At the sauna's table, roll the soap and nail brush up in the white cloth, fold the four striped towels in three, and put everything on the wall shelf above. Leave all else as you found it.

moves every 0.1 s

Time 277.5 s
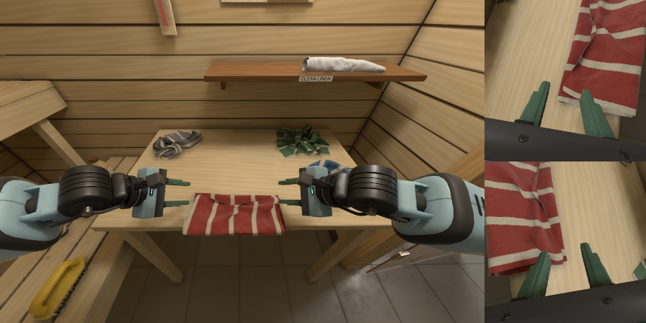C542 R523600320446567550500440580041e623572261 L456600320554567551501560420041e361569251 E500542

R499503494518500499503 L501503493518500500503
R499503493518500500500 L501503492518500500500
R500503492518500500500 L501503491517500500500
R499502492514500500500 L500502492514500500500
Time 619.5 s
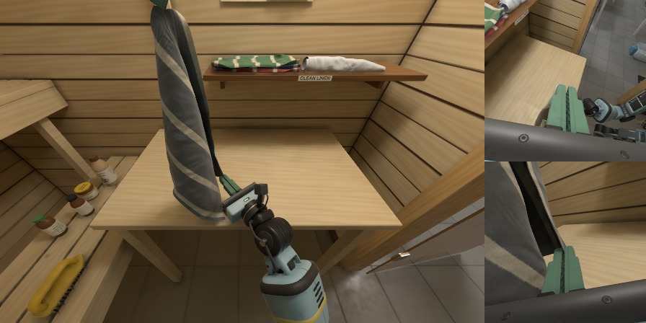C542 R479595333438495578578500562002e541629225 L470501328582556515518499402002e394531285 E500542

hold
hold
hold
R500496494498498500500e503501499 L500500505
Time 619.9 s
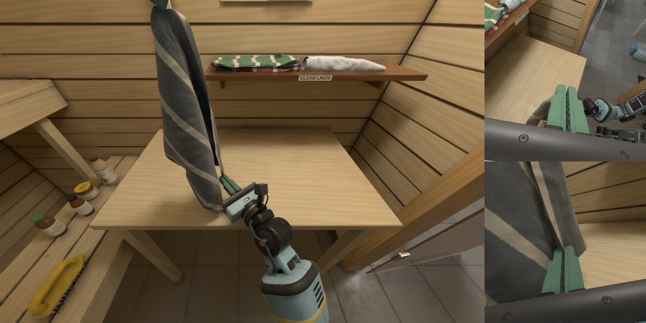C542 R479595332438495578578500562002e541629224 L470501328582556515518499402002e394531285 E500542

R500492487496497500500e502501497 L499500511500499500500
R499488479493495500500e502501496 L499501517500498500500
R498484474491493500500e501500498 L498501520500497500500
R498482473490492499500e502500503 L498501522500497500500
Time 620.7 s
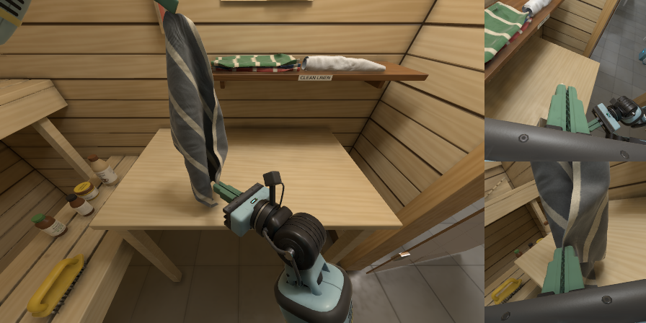C542 R479582313425513564566516574002e543629227 L468502344580556520524500403002e400528287 E500542

R497479480490493500500e499494524 L497503520500497500500
R497480482489494499500e503493531 L496503520500497499500
R498480484489495497500e502490536 L497503519501497499500
R497480486488497496500e498485540 L496505519501496499500
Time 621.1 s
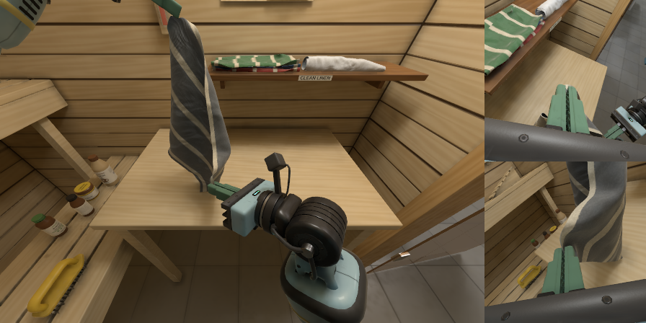C542 R478573305420526554559528576002e543626240 L466504354580555524529500404002e403527288 E500542

R494480486488498496500e495481542 L495506520500496499500
R492479486488499496500e492477543 L495507520500496499500
R492479487488499495500e490473543 L496508518501496499500
R491479488487498495500e488469541 L495509517501496499500
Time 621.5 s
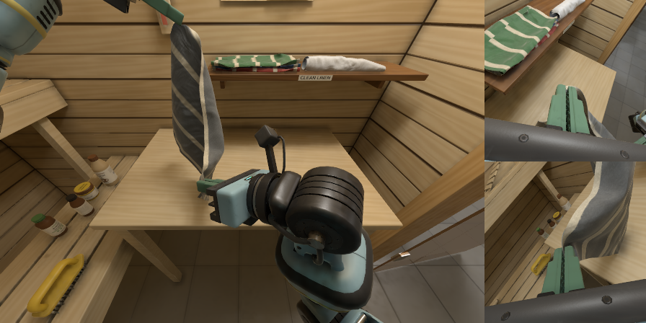C542 R475564299421541546561536571002e540616258 L464507362579554529534500406002e405527289 E500542

R491479489487498496500e488467537 L494511517500496499500
R491480490488498496500e488467533 L495512516500496500500
R492481491488499495500e489467529 L496513515501496500500
R493481492488500496500e491466526 L497514514501496499500
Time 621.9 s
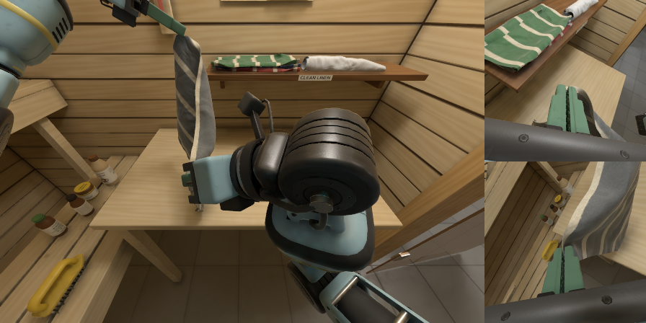C542 R471556295424554536562545564002e535602273 L462513369578553534539500408002e406529290 E500542

R494481493488501496500e498466526 L496515512500496499500
R495483493488503497500e506464528 L496519511500496499500
R496483494488504497500e510463527 L497522511501497499500
R496484495487504497500e508463522 L498526510501497499500
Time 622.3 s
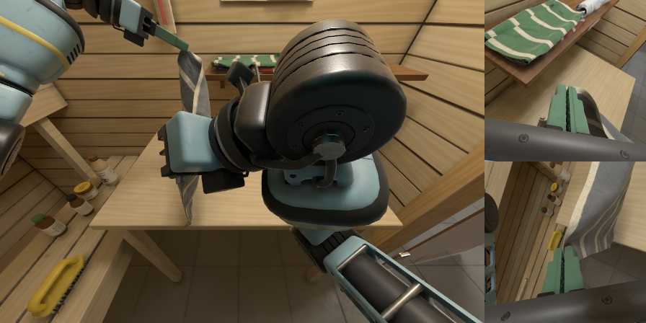C542 R469548292429564529568551553002e536587284 L461521374577552538544500410002e404535290 E500542

R495484495487504497500e505464518 L498527509501496499500
R495485495488504497500e503467514 L497531508500496499500
R496485495489504497500e502470511 L497532507500497498500
R498488497491503498500e501477507 L498526506
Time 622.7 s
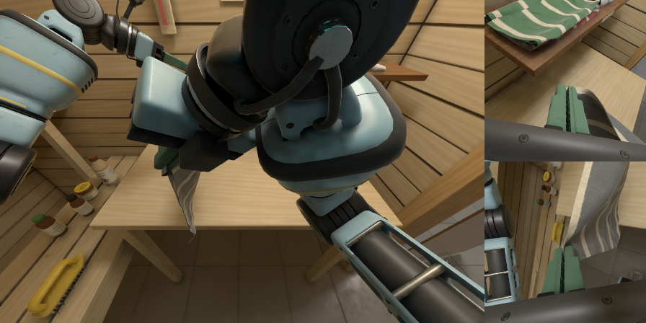C542 R467542290434572521573556539002e538572291 L460535377576550542549500413002e400544290 E500542

R499492498493502498500e500485504 L499520504500498500500
R499496499496501499500e500492502 L500510502
L500503500
hold
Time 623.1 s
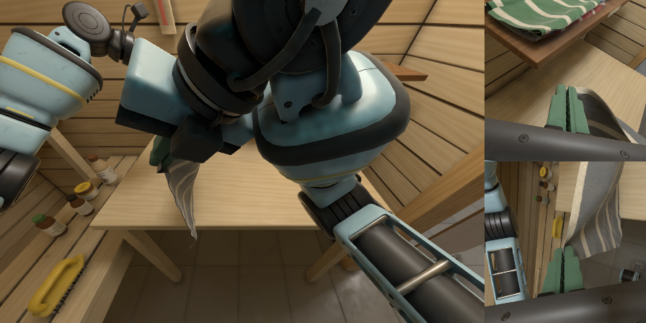C542 R467541290435574518574557535002e538568292 L460538378575550543550500413002e399548290 E500542

hold
hold
hold
hold
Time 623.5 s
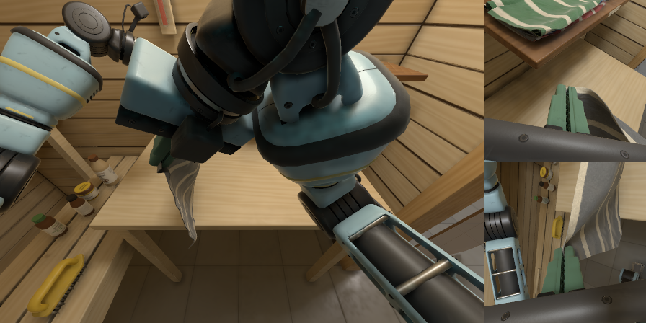C542 R467541290435574518574557535002e538568292 L460538378575550543550500413002e399548290 E500542

hold
hold
hold
hold
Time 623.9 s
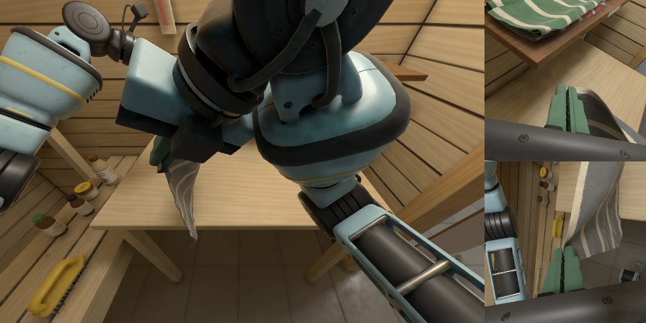C542 R467541290435574518574557535002e538568292 L460538378575550543550500413002e399548290 E500542

hold
hold
hold
hold
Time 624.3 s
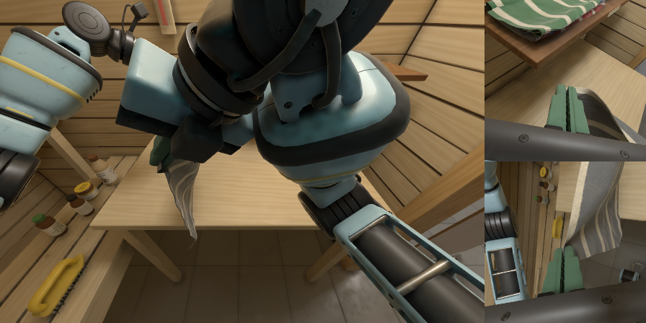C542 R467541290435574518574557535002e538568292 L460538378575550543550500413002e399548290 E500542

hold
hold
hold
hold
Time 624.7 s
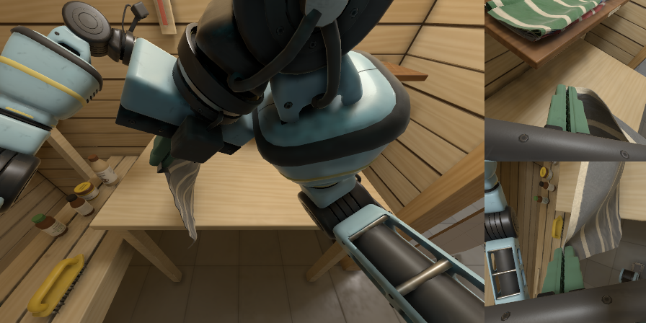C542 R467541290435574518574557535002e538568292 L460538378575550543550500413002e399548290 E500542

hold
hold
hold
R504504500500500501500e510502502 L503505500
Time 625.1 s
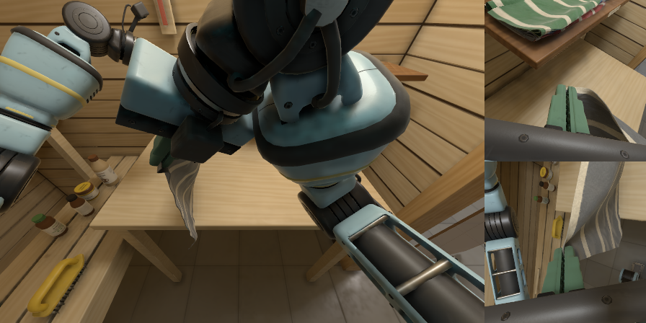C542 R467541289435574518574557535002e538568292 L460539378575550543550500413002e399548290 E500542

R508510501500500502500e523505504 L507510500500499499500
R513516501500500503500e535509505 L512517501
R515520501501499504500e542511503 L515520501500498500500
R517522500501499504500e548512501 L518522501500498500500
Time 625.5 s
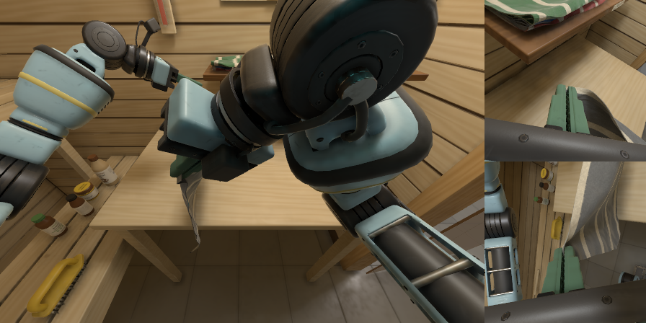C542 R472548290431570519571560537002e551571293 L465546378574550545552500414002e399552289 E500542

R518521500501499504500e547512497 L518521500501498500500
R519521500503498504500e540518493 L518522500501498500500
R519521500504497504500 L518520500
R519520500505496504500 L519521500500499499500
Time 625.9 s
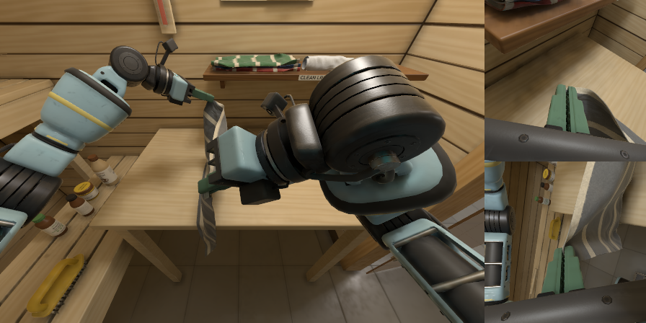C542 R481557290427565519566562542002e569579291 L473555378574549547553500416002e400558289 E500542

R519519501505496504500 L520519500500498499500
R520520501505497504500 L520520500
R520520500506497504500 L520520500500499499500
R520520500506497504500 L521520500501499499500
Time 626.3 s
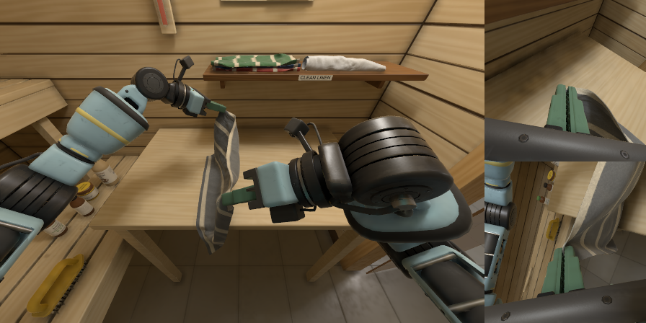C542 R489566290422559521560562550002e581591282 L482563378573548548555500417002e403563290 E500542

R520520500505497504500 L520519499501498500500
R521520500505496504500 L520519499500498500500
R520520500505496504500 L520519499500499499500
R520520500505496504500 L520520500501499499500
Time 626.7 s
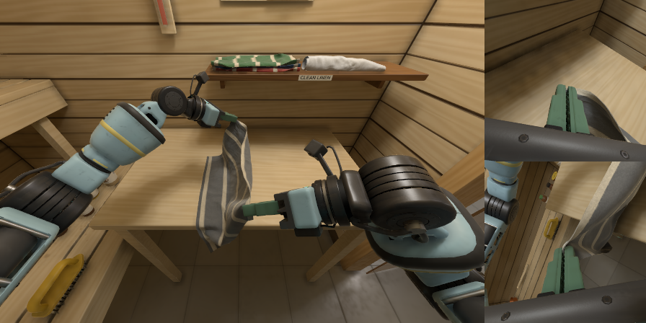C542 R498574290417552520553562558002e594600268 L491572377572547550557500418002e407568290 E500542

R520520500506497503500 L519519500501498499500e509507501
R520520500507498503500 L520519499500498500500
R520519500507499504500 L519518499500498500500
R520520500508499505500 L520520499
